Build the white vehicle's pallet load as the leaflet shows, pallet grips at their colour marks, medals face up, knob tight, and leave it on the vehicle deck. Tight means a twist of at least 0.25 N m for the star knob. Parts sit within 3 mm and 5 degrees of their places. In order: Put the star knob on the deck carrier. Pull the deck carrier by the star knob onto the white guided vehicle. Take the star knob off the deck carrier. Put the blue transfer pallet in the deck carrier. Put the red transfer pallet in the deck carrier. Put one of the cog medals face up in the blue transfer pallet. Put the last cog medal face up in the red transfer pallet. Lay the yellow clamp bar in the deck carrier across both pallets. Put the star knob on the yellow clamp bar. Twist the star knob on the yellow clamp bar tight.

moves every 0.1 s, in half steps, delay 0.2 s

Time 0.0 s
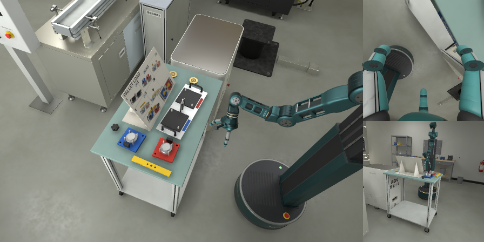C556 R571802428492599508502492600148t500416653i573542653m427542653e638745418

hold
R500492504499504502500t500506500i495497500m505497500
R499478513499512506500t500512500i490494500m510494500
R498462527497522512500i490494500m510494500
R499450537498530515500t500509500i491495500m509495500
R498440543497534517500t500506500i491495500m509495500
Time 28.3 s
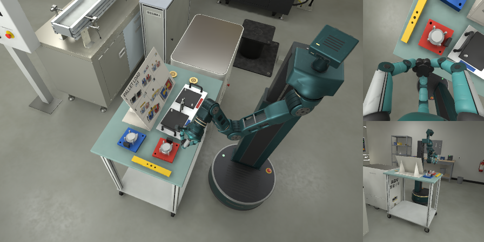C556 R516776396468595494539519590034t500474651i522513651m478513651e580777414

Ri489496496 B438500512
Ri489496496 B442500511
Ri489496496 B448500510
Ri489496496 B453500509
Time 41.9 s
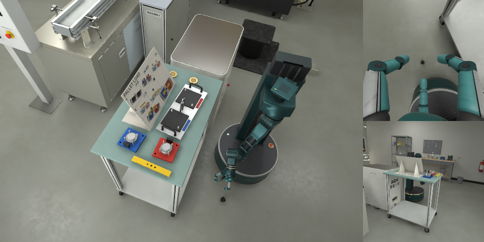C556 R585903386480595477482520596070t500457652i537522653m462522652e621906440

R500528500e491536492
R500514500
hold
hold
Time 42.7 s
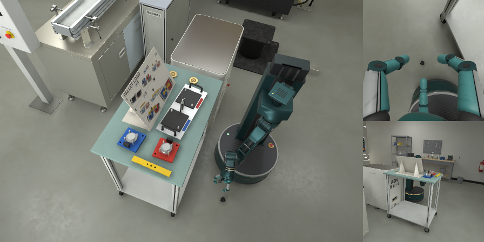C556 R585911386481595477482520596070t500457652i537522653m462522652e620915439

R512546503t500512500i489494500m510494500
R520574505501498498500t500512500i490494500m510494500
R525596508501498498500t500503499i496498499m504498499
R529610510t500501500i499499500m501499500
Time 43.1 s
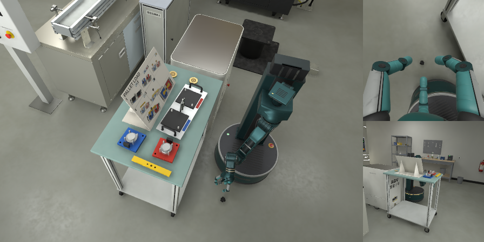C556 R587917386480595477481519596053t500466652i530517653m469518653e623917441

R530612508501498498500t500501500i498499500m501499500
R530612508501498498500t500506499i493496498m507496498
R530612508501498498500t500502500i498499500m503498500
R532612509t500503499i495497498m505497498
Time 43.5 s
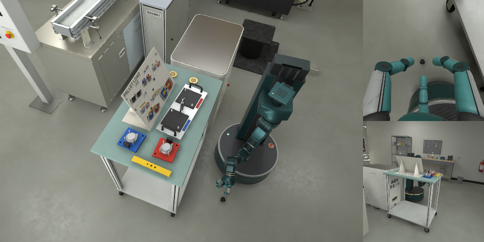C556 R593939388482596478480518596046t500469652i527515652m472516652e637926452

R532610509500498500500t500499501i502501501m498501501
R532612509503498499500
R532612509505498499500
R532612509507498500500
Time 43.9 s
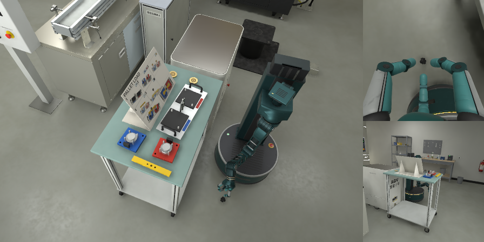C556 R598959389483596479479518596037t500472652i523513651m477513651e648930462

R532612509512500500500
R532610509516500500500
R533610508518500501500
R531606507520500502500
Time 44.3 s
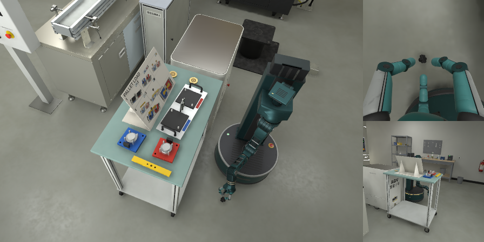C556 R606985391484598486479510597042t500471653i525514652m475515652e654931467

R529600506522500502500
R523580504519500500500
R517556503513502501500
R509528501506502501500
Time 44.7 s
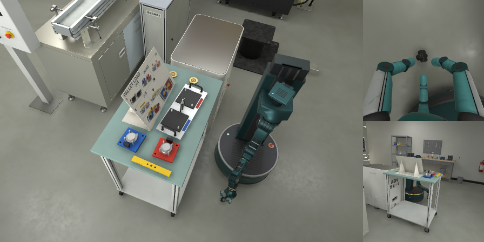C556 R611999393483599499478497598042t500471653i525514652m474515652e653931464

R504510500503500499500
hold
hold
hold
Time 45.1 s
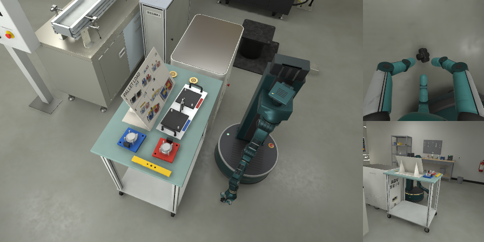C556 R614999394483598506479491597042t500471653i525514652m474515652e652930460

R497514498
R494530499499500502500
R494536499
R496536500
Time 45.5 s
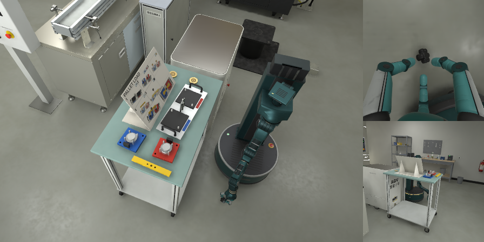C556 R613999393483598506479491597042t500471653i525514652m474515652e651930460

R496532500
R496532502
R495530501
R495526501
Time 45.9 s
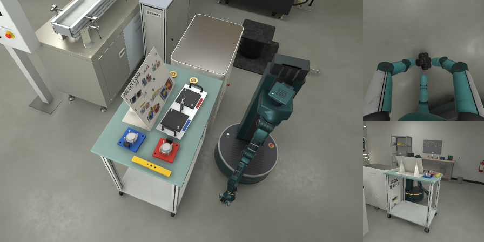C556 R612999393483598505479491597042t500471653i525514652m474515652e649929456

R497516501
hold
hold
Rt500503500i498499500m502499500
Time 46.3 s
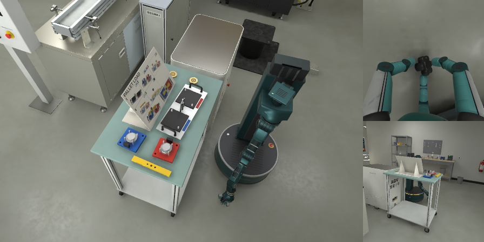C556 R611999394483598505479491597042t500471653i525514652m474515652e646928453

Rt500509500i493496500m507496500
Rt500512500i490494500m510494500
Rt500512500i490494500m510494500
Rt500505500i491495500m510494500
Rt500502499i498499499m501499499
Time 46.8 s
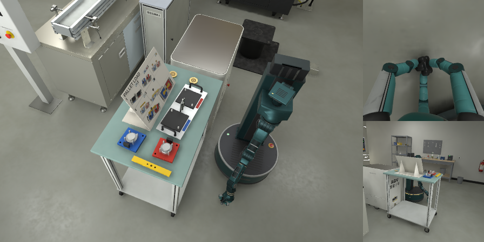C556 R611999394483598505479491597025t500480653i518511653m481511652e646928453

Rt500504497i493496496m504498497
Rt500508496i489493493m508496495
Rm508495495
hold
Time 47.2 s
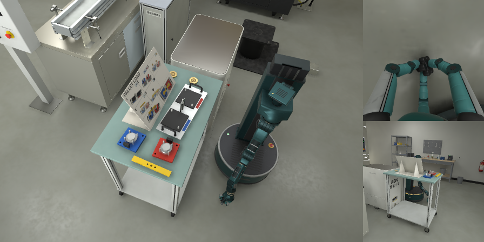C556 R611999394483598505479491597021t500482652i517510653m483510652e647928453

Ri490494495
Rt500506497
hold
R500496500
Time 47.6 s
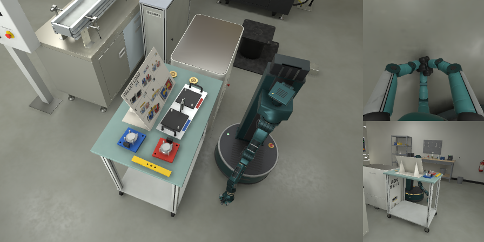C556 R611999394483598505479491597020t500484652i517510653m484509652e646928453

R500480500
R500462500498498499500
R497444498496498500500
R492434498491496499500
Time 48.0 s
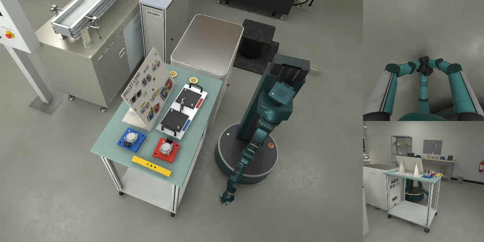C556 R611999394483598505479491597020t500484652i517510653m484509652e647929454

R485416494484494500500t500505498m508497496
R481400493478490498500i489494494m508497496
R477392491478490498500m508497497
R476390490481490500500m508497497
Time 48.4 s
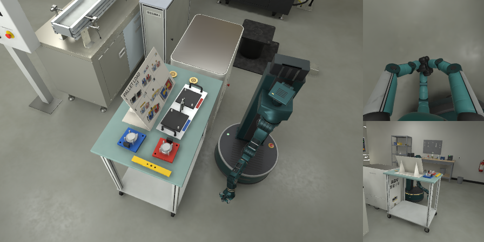C556 R609999393483598496475500597020t500484652i517510653m484509652e651930462

R476390490486490501500m508498497
R476388490488490500500m508498496
R477386488490490501500m508498496
R477386488495492501500m508498496
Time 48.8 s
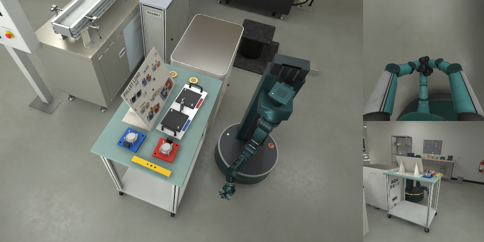C556 R605985391484597482468512594020t500484652i517510652m484509652e654931466

R477388488498492503500m508498497
R475388487499492502500m508498497
R478388487501492503500m508498497
R478388487500492504500t500504498i489493494m508498497
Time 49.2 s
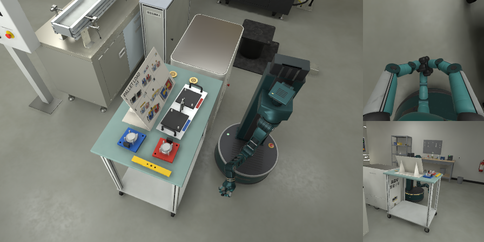C556 R600962388483596477462515591020t500484652i517510652m484509651e649930462

R478388489500492504500m508498497
R478390489500492504500m508499497
R478392489499494506500m508499497
R480400490497494505500m508499497
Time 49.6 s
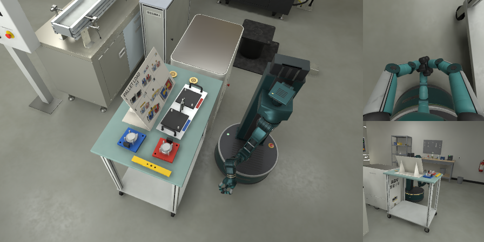C556 R595939386482595475456515589020t500484652i517510652m484509652e638927453

R485420494498494503500m508499497
R490446494499496502500m508499497
R495472497499498502500m508499497
Rm508499497
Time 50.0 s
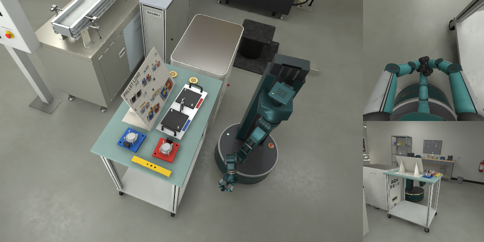C556 R592920385480594473452514587020t500484652i517510652m484509652e627920444

Rm508499497
Rm508499497
Rm508499497
Rm508499497
Rt501504499m508499497
Rt501504499m508500497
Rt501504499m508500497
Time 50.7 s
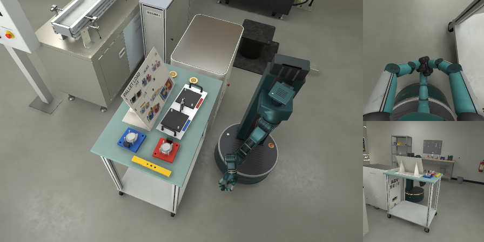C556 R591918384479594473452515586020t500484652i517510652m484509652e625919442

R500496500t501504498i488493494m508500497
R500490500t501504498m508500497e500490500
R500482500t501504498m508500497e500482500
R500476500t501504498m508500497e502474501
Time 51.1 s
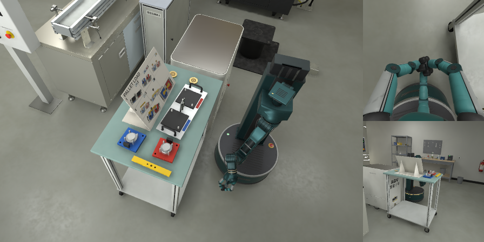C556 R591918384480594473452515586020t500484652i517510652m484509652e625919442

R500470500t501504498m508500497e502470501
R500462500m508500497e500462500
R500456500t501504499m508500497e500458500
R500452500t501504499m508500497e498454499
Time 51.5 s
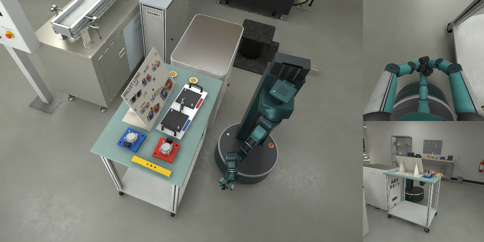C556 R591913384480594473452515586020t500484652i517510652m484509652e625914442

R500446500t501504499m508500498e496452495
R500444500t501504498m508500497e494452494
R500452500t501504498m508500497e497454498
R500458500t501504498m508500497e502456501
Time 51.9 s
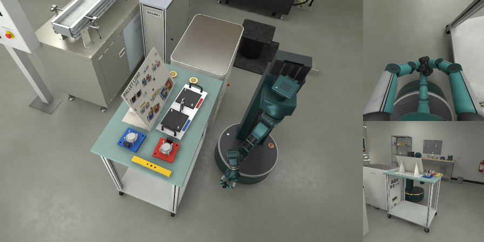C556 R591902384479594473452515586020t500484652i517510652m484509652e624905442

R500456500t501504498m508500497e502456501
R500454500t501504498m508500497e500454500
R500454500t501504498m508500497e500454500
R500454500m508500497e500454500
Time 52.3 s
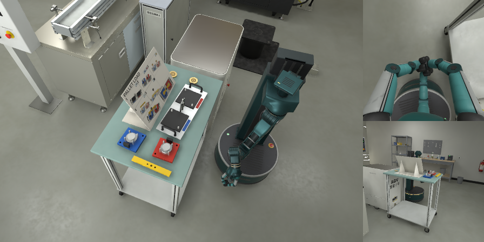C556 R591894384480594473452515586020t500484652i517510652m484509652e624895441

R500452500t501504499m508500498e500454500
R500452500t501504499m508500498e498454499
R500454500m508500497e500456500
R500458500t501504498m508500497e502458501
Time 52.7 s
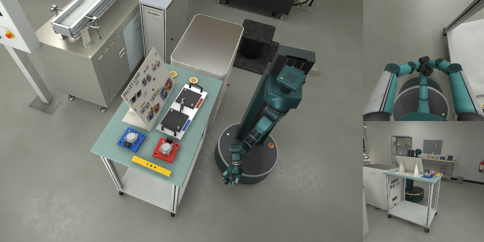C556 R591884384480594473452515586020t500484652i517510652m484509652e624886441

R500458500t501504498m508500497e502458501
R500458500t501504498m508500497e502458501
R500454500m508500497e500456500
R500454500m508500497e500456500
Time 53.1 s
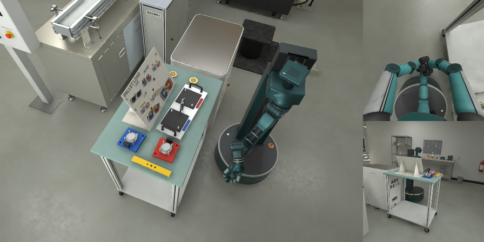C556 R591875384480594473452515586020t500484652i517510652m484509652e624877441

R500456500m508500497e500456500
R500458500m508500497e502458501
R500454500m508500497e500456500
R500454500m508500497e500456500
